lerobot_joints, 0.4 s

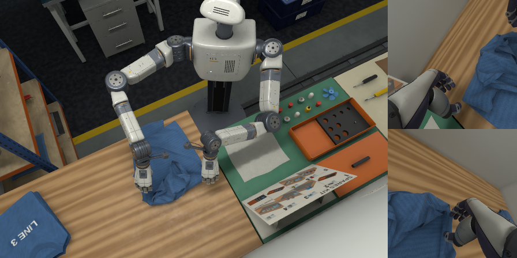R joints 97 49 -107 80 78 -53 33, 674 -314 902, -10 -5 -99, 99 7 -10, 39, tips 15 20 125, 21 74 125, 4 74 126, -13 75 122, -28 77 109. L joints 66 3 -59 79 32 -96 58, 616 -51 911, -13 -1 -99, -99 -2 13, 40, tips 15 -19 124, 21 -74 125, 4 -75 125, -12 -75 122, -28 -77 109. Torso joints 639. Base. Camera 985 -29 2201, -42 -7 -91, -7 100 -4
{"right_j1.pos": 97.4, "right_j2.pos": 48.7, "right_j3.pos": -107.4, "right_j4.pos": 80.2, "right_j5.pos": 78.0, "right_j6.pos": -52.8, "right_j7.pos": 33.5, "right_grip.pos": 41, "right_thumb_x.pos": 15.3, "right_thumb_y.pos": 19.8, "right_thumb_z.pos": 124.5, "right_index_x.pos": 20.6, "right_index_y.pos": 74.2, "right_index_z.pos": 125.0, "right_middle_x.pos": 3.9, "right_middle_y.pos": 74.4, "right_middle_z.pos": 125.8, "right_ring_x.pos": -12.5, "right_ring_y.pos": 75.0, "right_ring_z.pos": 121.5, "right_little_x.pos": -27.7, "right_little_y.pos": 77.4, "right_little_z.pos": 109.4, "left_j1.pos": 66.3, "left_j2.pos": 3.1, "left_j3.pos": -59.5, "left_j4.pos": 78.8, "left_j5.pos": 32.4, "left_j6.pos": -96.2, "left_j7.pos": 58.4, "left_grip.pos": 42, "left_thumb_x.pos": 15.3, "left_thumb_y.pos": -19.2, "left_thumb_z.pos": 124.0, "left_index_x.pos": 20.9, "left_index_y.pos": -74.5, "left_index_z.pos": 125.1, "left_middle_x.pos": 4.1, "left_middle_y.pos": -74.7, "left_middle_z.pos": 125.4, "left_ring_x.pos": -12.4, "left_ring_y.pos": -75.2, "left_ring_z.pos": 121.6, "left_little_x.pos": -27.9, "left_little_y.pos": -76.8, "left_little_z.pos": 109.4, "t1.pos": 639.1, "forward.pos": 0.0, "left.pos": 0.0, "turn_left.pos": 0.0}

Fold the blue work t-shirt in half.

{"right_j1.pos": 91.0, "right_j2.pos": 35.9, "right_j3.pos": -101.0, "right_j4.pos": 57.0, "right_j5.pos": 93.0, "right_j6.pos": -53.7, "right_j7.pos": 5.0, "right_grip.pos": 41, "right_thumb_x.pos": 15.4, "right_thumb_y.pos": 19.5, "right_thumb_z.pos": 124.6, "right_index_x.pos": 20.6, "right_index_y.pos": 74.2, "right_index_z.pos": 125.0, "right_middle_x.pos": 3.9, "right_middle_y.pos": 74.4, "right_middle_z.pos": 125.8, "right_ring_x.pos": -12.6, "right_ring_y.pos": 75.2, "right_ring_z.pos": 121.5, "right_little_x.pos": -27.6, "right_little_y.pos": 77.2, "right_little_z.pos": 109.5, "left_j1.pos": 65.8, "left_j2.pos": -0.1, "left_j3.pos": -59.7, "left_j4.pos": 72.8, "left_j5.pos": 30.2, "left_j6.pos": -97.0, "left_j7.pos": 63.4, "left_grip.pos": 42, "left_thumb_x.pos": 15.4, "left_thumb_y.pos": -18.8, "left_thumb_z.pos": 124.1, "left_index_x.pos": 20.9, "left_index_y.pos": -74.7, "left_index_z.pos": 125.1, "left_middle_x.pos": 4.1, "left_middle_y.pos": -74.7, "left_middle_z.pos": 124.7, "left_ring_x.pos": -12.4, "left_ring_y.pos": -75.0, "left_ring_z.pos": 121.5, "left_little_x.pos": -27.8, "left_little_y.pos": -76.6, "left_little_z.pos": 109.4, "t1.pos": 639.2, "forward.pos": 0.0, "left.pos": 0.0, "turn_left.pos": 0.0}
